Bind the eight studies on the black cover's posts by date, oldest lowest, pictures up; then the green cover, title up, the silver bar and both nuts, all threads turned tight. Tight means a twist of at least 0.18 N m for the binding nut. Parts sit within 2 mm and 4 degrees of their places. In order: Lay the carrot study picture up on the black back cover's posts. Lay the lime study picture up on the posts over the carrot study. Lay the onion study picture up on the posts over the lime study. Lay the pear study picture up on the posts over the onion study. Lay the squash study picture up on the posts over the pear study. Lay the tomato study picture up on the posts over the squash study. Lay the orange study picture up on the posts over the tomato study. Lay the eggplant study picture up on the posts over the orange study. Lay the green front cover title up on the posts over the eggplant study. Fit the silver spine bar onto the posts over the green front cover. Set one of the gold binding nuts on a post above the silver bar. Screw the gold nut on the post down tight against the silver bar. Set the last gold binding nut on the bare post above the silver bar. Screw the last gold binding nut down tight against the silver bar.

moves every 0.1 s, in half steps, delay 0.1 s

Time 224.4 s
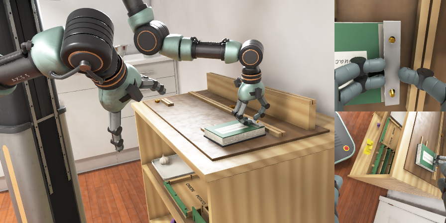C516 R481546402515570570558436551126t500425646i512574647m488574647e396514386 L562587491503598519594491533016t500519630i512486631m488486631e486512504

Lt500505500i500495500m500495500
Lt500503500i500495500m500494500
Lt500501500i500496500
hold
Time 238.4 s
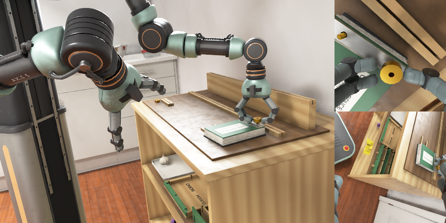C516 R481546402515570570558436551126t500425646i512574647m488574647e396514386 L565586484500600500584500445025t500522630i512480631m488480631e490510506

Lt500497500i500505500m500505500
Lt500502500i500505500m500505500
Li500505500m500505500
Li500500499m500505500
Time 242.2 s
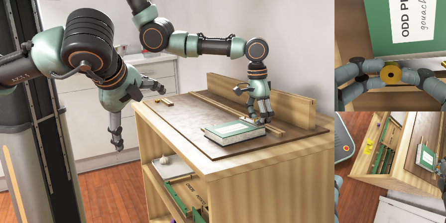C516 R481546402515570570558436551126t500425646i512574647m488574647e396514386 L566586484500600500495500600015t500519629i512485630m488489631e491510506

L493500501500614500500
L492498503502616501500
L494500504502614501500
L495500502500614500500
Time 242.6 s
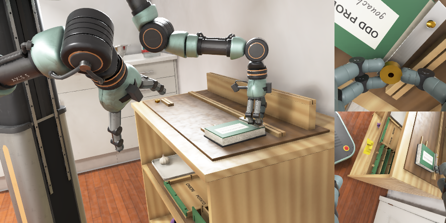C516 R481546402515570570558436551126t500425646i512574647m488574647e396514386 L565586484500600500571500571015t500519629i512485630m488489631e491510506

L497498503500610500500t500491495i500510495m500507497
L497498503500590500500t500497499i500504499m500502499
L498498504500564500500t500501500i500499500m500499500
L499498502500522500500t500502500i500498500m500498500
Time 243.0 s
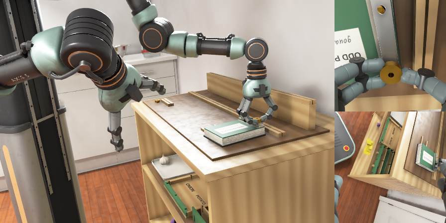C516 R480546402515570570558436551126t500425646i512574647m488574647e396514386 L565586484499600500600501503017t500520629i512485631m488488631e491510506

L499500502500478500500t500503500i500497500m500497500
L499500502500434500500t500504500i500496500m500496500
L499498502501404498500t500504500
L498498499501390498500m500497499
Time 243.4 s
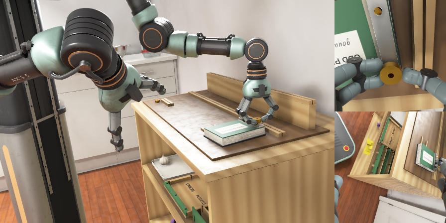C516 R481546402515570570558436551126t500425646i512574647m488574647e396514386 L565586485500600500591500542025t500524629i512481631m488484631e491510506

L499498497500388500500t500499499
L498498499500386500500t500498500m500496500
L500498500500384500500t500497500
L498498499500388500500
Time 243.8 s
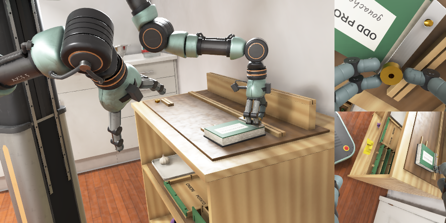C516 R481546402515570570558436551126t500425646i512574647m488574647e396514386 L565586484500600500531500595026t500523629i512480631m488481631e491510506

L500498500500386500500m500499500
L498498499500386500500
L498498499501386498500t500499500
L498498499501386498500
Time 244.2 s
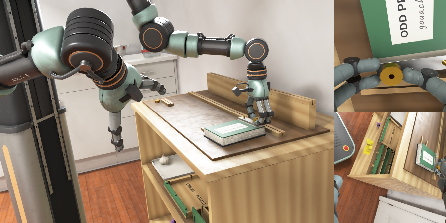C516 R481546402515570570558436551126t500425646i512574647m488574647e396514386 L565586484500600500460500591026t500523629i512480631m488480631e491510506

L499498502500386500500
L499496502500386500500t500499500
L500496500500384500500
L498498499500388500500
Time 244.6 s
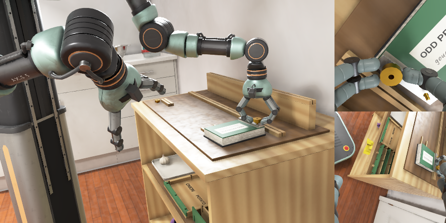C516 R481546402515570570558436551126t500425646i512574647m488574647e396514386 L565586484500600500402500521025t500522630i512480631m488480631e491510506

L497498501500388500500t500499500
L497498501501386498500
L499498502501386498500
L497498501500386500500
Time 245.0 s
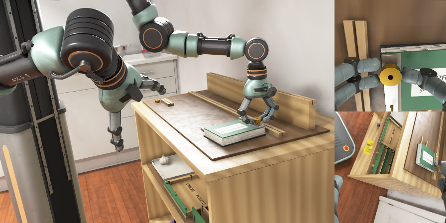C516 R481546402515570570558436551126t500425646i512574647m488574647e396514386 L565586484500600500413500451024t500521630i512480631m488480631e491510506

L497498501500386500500
L497498501500384500500t500501500
L497498501500386500500
L497498501500386500500
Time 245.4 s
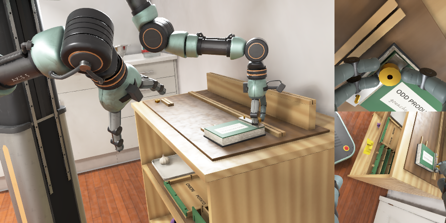C516 R481546402515570570558436551126t500425646i512574647m488574647e396514386 L565586485500600500488500401025t500522630i512480631m488480631e491510506

L497498501500388500500
L497498501500384500500
L498498499500388500500t500495500i500505500m500504500
L498498499500408500500m500505500
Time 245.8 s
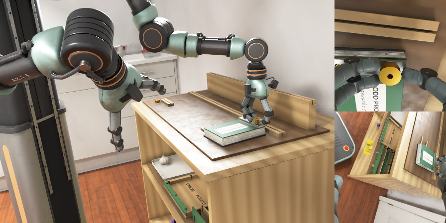C516 R481546402515570570558436551126t500425646i512574647m488574647e396514386 L565586485499600500564500424024t500521630i512480631m488480631e491510506

L498498499500434500500t500495500i500506500m500505500
L497498501500464500500t500501500i500501500m500505500
Li500500499m500505500
Lt500498498i500503498m500502499
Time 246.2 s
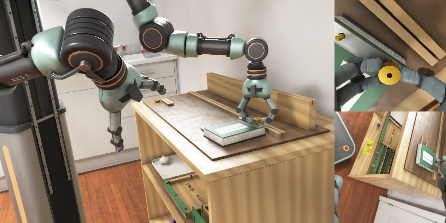C516 R481546402515570570558436551126t500425646i512574647m488574647e396514386 L565586484499600500585500447019t500520630i512483631m488485631e491510506

Lt500492495i500507496m500504497
Lt500490494i500509496m500505496
Lt500491495i500507497
L499498502501508498500t500491496i500508497m500506497
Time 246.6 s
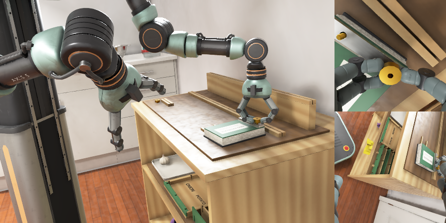C516 R481546402515570570558436551126t500425646i512574647m488574647e396514386 L565586484499600500585500447016t500519629i512485630m488486630e491510506

L499496502501524498500
L499496502501552498500
L500498500501584498500t500490495i500509496m500506497
L500498500500606500500m500507497
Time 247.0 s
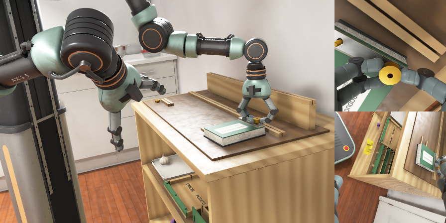C516 R481546402515570570558436551126t500425646i512574647m488574647e396514386 L565586485500600500568500426016t500518629i512484630m488487630e490510506

L500498500500614500500t500489494i500510495
L502498501500612500500t500488494i500511495m500508496
L502498501500614500500
L502496501498616499500
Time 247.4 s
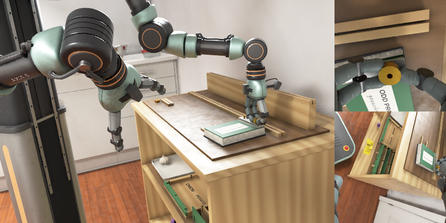C516 R480546402515570570558436551126t500425646i512574647m488574647e396514386 L565586485500600500493500400015t500518629i512484630m488487630e490510506

L502496501498616499500m500509496
L503498499500614500500
L501498498500612500500
L501496498500612500500
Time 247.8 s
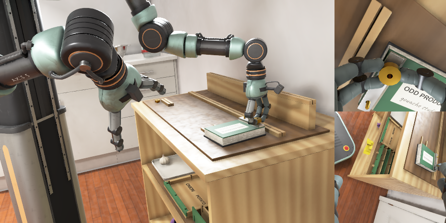C516 R480546402515570570558436551126t500425646i512574647m488574647e396514386 L565586485500600500420500439015t500518629i512485630m488487630e490510506

L501498498500614500500
L502498496500612500500
L500496496497612501500
L500498496499616502500
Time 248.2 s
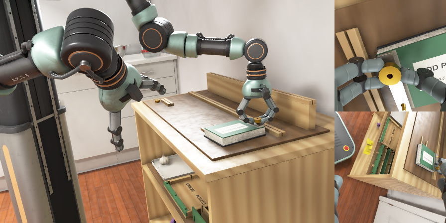C516 R481546402515570570558436551126t500425646i512574647m488574647e396514386 L565586485500600500402500518015t500518629i512485630m488487630e491510506

L498498499500614500500
L496498498500614500500
L496498498500612500500
L496498498500614500500
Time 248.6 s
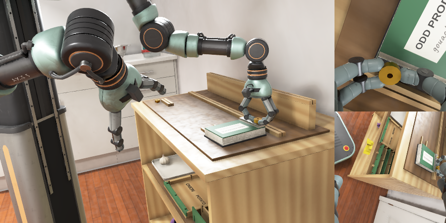C516 R481546402515570570558436551126t500425646i512574647m488574647e396514386 L566586484500600500447500585015t500518629i512485631m488487630e491510506

L496498498500614500500
L494498500500612500500
L494498500500616500500
L494498500500614500500
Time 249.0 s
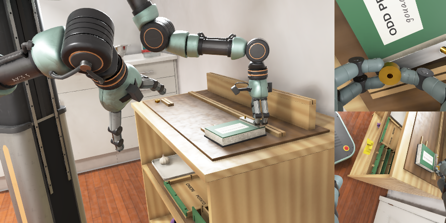C516 R481546402515570570558436551126t500425646i512574647m488574647e396514386 L566586484499600500526500597015t500518629i512485631m488487630e491510506

L495498502500616500500
L495498502500614500500
L495498502500612500500
L495498502500604500500t500494497i500506498m500504498
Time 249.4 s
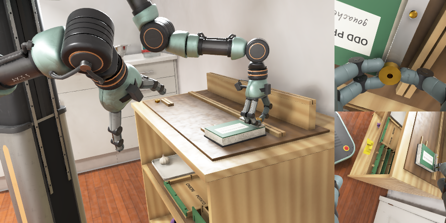C516 R481546402515570570558436551126t500425646i512574647m488574647e396514386 L566586484499600500594501535015t500518629i512485631m488487630e491510505

L495498502501578498500t500499500i500501500m500501500
L494498504501542498500t500501500i500499500m500499500
L497498503500500500500t500502500i500497500m500497500
L497498503500454500500t500503499i500496499m500496499
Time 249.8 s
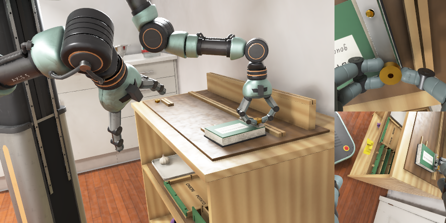C516 R480546402515570570558436551126t500425646i512574647m488574647e396514386 L565586484500600500600500504019t500521630i512483631m488486631e491510506

L497498501500416500500i500496500m500496500
L497500501500392500500t500502499
L500498500500388500500
L500498500500384500500t500499500m500497500
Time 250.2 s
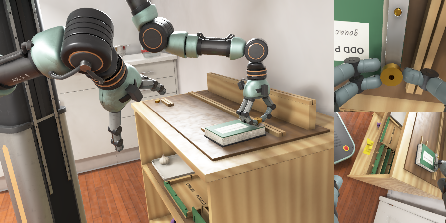C516 R481546402515570570558436551126t500425646i512574647m488574647e396514386 L565586484499600500574500567025t500523629i512480631m488482630e491510506

L500496500500384500500
L500498500500388500500m500498500
L500498500500386500500
L497498501500386500500
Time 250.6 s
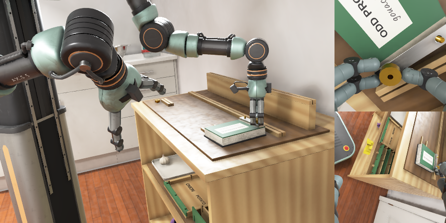C516 R481546402515570570558436551126t500425646i512574647m488574647e396514386 L565586484499600500510500599025t500522629i512480631m488480630e491510506

L497498501500388500500
L497498501500386500500
L500498500500384500500
L500498500500384500500
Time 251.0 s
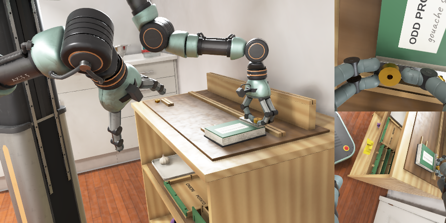C516 R481546402515570570558436551126t500425646i512574647m488574647e396514386 L565586484499600499426500568025t500522629i512480631m488480630e491510506

L499498502500386500500
L499498502500388500500
L497498501500386500500
L497498501500386500500
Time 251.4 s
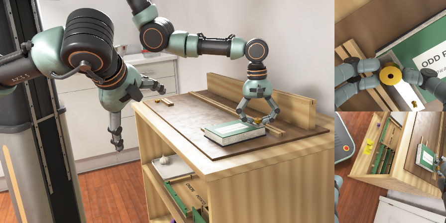C516 R481546402515570570558436551126t500425646i512574647m488574647e396514386 L566586484500600499400500502025t500522629i512480631m488480630e491510506

L497498501500386500500
L497498501500388500500
L497498501500386500500
L497498501500386500500
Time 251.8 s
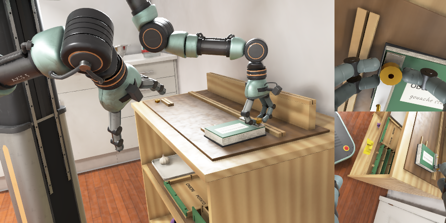C516 R481546402515570570558436551126t500425646i512574647m488574647e396514386 L565586485500600499432500427025t500522629i512480631m488480630e490510506

L497498501500386500500
L497498501500386500500t500499500
L498498499500388500500
L498498499500386500500
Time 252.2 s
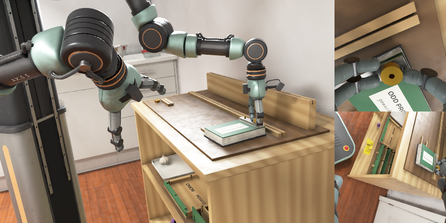C516 R481546402515570570558436551126t500425646i512574647m488574647e396514386 L565586485501600500519500402025t500522629i512480631m488480630e490510506

L497498501500386500500
L497498501500400500500i500505500m500505500
L497498501500420500500
L497498501500450500500i500505500
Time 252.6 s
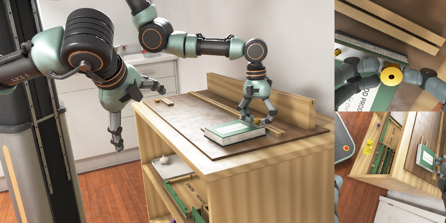C516 R481546402515570570558436551126t500425646i512574647m488574647e396514386 L565586484501600500579500438022t500522630i512483631m488483630e490510506

L497498501500478500500i500505500m500505500
Li500505500m500505500
Li500505500m500505500
L498498499500500500500t500496499i500502499m500501499
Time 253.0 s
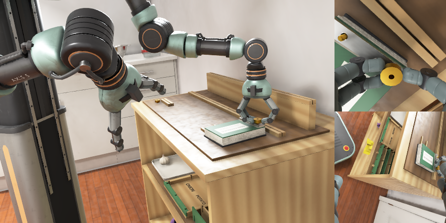C516 R481546402515570570558436551126t500425646i512574647m488574647e396514386 L565586485500600500585500447019t500522630i512486631m488486631e490510506

L500498500t500491496i500505496m500504497
L500498500500508500500t500486493i500508494m500508495
L498498499499524502500t500486493i500509494m500509495
L497496501499552502500t500486493i500511495m500511495
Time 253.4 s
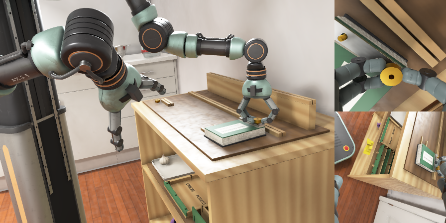C516 R481546402515570570558436551126t500425646i512574647m488574647e396514386 L565586484500600500580500440016t500520629i512487630m488487630e491510506

L497496501500586500500
L497496501500606500500m500510495
L497498501498612499500i500511494
L500498500498614499500
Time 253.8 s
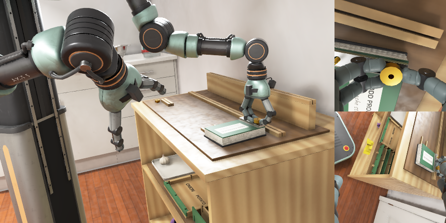C516 R481546402515570570558436551126t500425646i512574647m488574647e396514386 L565586485500600500523500403015t500519629i512486631m488488630e491510506

L500498500500614500500
L500496500500614500500
L500496500498614499500
L498498499498614499500
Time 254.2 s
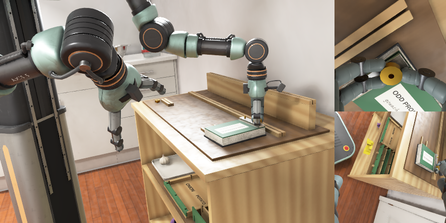C516 R481546402515570570558436551126t500425646i512574647m488574647e396514386 L565586485500600500444500417015t500519629i512486631m488488630e491510506

L498498499500616500500
L498496499500614500500
L498496499500616500500
L498498499500614500500
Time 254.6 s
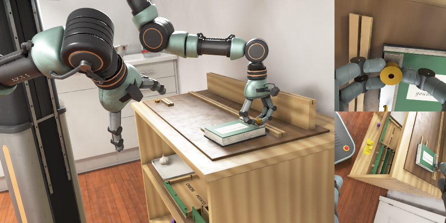C516 R481546402515570570558436551126t500425646i512574647m488574647e396514386 L566586484500600500403500476015t500519629i512486631m488488630e491510506

L496496498500614500500
L496496498500612500500
L496498498500614500500
L496498500500612500500
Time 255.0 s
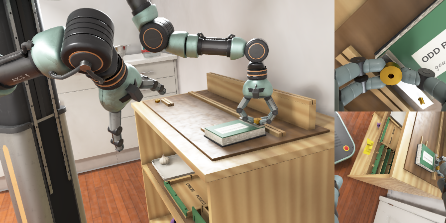C516 R481546402515570570558436551126t500425646i512574647m488574647e396514386 L566586484500600500424500565015t500519629i512486631m488488630e491510506

L496496500500612500500
L496496500500614500500
L497498501500616500500
L497498501500614500500
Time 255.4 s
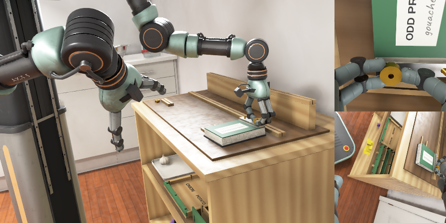C516 R481546402515570570558436551126t500425646i512574647m488574647e396514386 L565586484500600500486500599015t500519629i512486631m488488630e491510506

L497496501500612500500
L497496503500614500500
L497496503500614500500
L497496501498612499500
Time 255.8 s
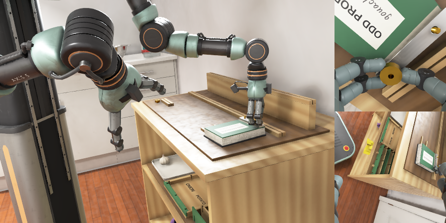C516 R481546402515570570558436551126t500425646i512574647m488574647e396514386 L565586484499600500571500570015t500519629i512486631m488488630e491510506

L497496501498614499500
L497496501501602498500t500494497i500507497m500504498
L497496501501578498500t500500501i500501500m500501500
L498496499500542500500t500502500i500499500m500499500
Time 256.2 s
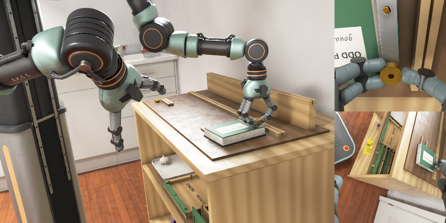C516 R481546402515570570558436551126t500425646i512574647m488574647e396514386 L565586484500600500599500512015t500520629i512486631m488488630e490510506

L498498499500500500500t500502500i500497500m500497500
L498498499500454500500t500503499i500496499m500496499
L498498499500416500500t500503499i500494499m500493499
L500498500500394500500t500503500m500494500
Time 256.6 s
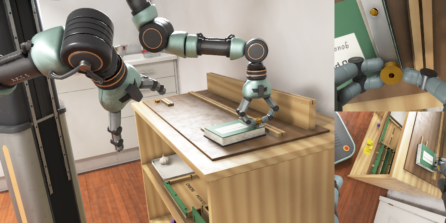C516 R481546402515570570558436551126t500425646i512574647m488574647e396514386 L565586484499600500595500532023t500523629i512482631m488484630e491510506

L500498500500386500500t500501500i500497500
L498498499500386500500t500498500
L497498501500386500500t500497500
L497498501500386500500
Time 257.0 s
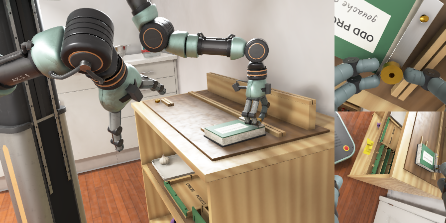C516 R481546402515570570558436551126t500425646i512574647m488574647e396514386 L565586484499600500540500592027t500523629i512479631m488480630e491510506

L500498500500388500500t500498500
L500498500500388500500
L498498499500386500500
L498498499500386500500
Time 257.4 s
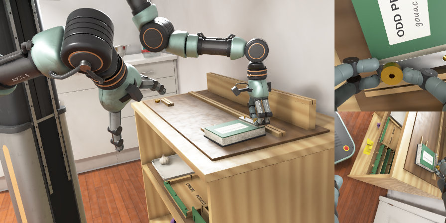C516 R481546402515570570558436551126t500425646i512574647m488574647e396514386 L565586484500600500469500595026t500522630i512479631m488480630e491510506

L498498499501386498500
L497498501501384498500
L497498501500386500500
L500498500500388500500
